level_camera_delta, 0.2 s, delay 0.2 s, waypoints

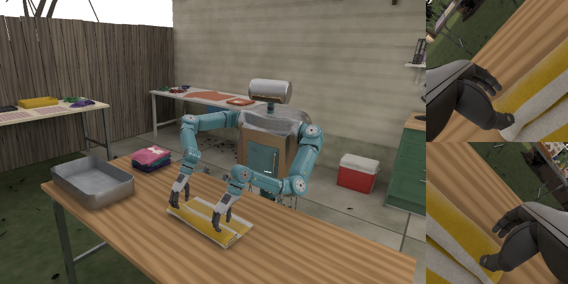R -130 700 1098, 5 100 8, -61 9 -79, 48, tips 15 16 124, 21 78 125, 4 79 125. L 55 701 945, 6 100 7, 66 -9 74, 48, tips 15 -15 124, 21 -78 125, 4 -78 125. Base. Camera 1576, 1 34 94, 100 -2 0

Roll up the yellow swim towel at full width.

R485512482509500493501t500499500i500500500m500500500 L484512481508500492502t500501500i500500500m500499500 B500500500
